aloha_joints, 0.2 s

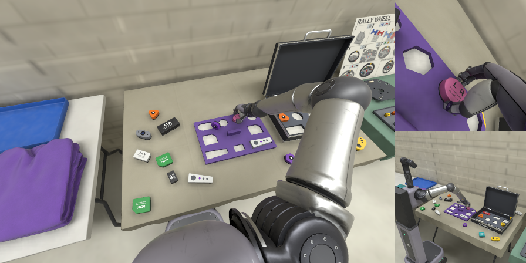R joints 116 45 8 86 -10 4 -38, 542 -350 30, 1 -2 -100, 100 3 1, 36, tips 13 15 104, 20 63 105, 5 63 106, -8 36 47. Torso joints 744. Base. Head -14 57. Camera 119 -20 663, 52 -13 -84, -25 -97 0
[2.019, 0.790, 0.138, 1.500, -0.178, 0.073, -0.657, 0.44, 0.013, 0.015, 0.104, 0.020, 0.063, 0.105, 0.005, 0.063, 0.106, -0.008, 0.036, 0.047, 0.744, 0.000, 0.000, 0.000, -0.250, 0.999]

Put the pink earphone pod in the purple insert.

[2.000, 0.794, 0.153, 1.489, -0.183, 0.076, -0.659, 0.26, 0.014, 0.032, 0.100, 0.019, 0.054, 0.103, 0.005, 0.053, 0.103, -0.008, 0.036, 0.047, 0.744, 0.000, 0.000, 0.000, -0.251, 0.999]
